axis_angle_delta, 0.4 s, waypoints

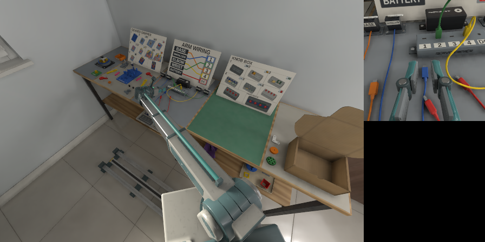R 900 146 860, 63 -65 -43, -72 -69 0, 20. Base. Camera 28 156 1561, 60 -11 -79, -19 -98 0

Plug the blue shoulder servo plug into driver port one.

position: 1.4 -1.4 -4.2; rotation: -0.68 0.22 0.70 0.7
base: 0.0 0.0 0.0
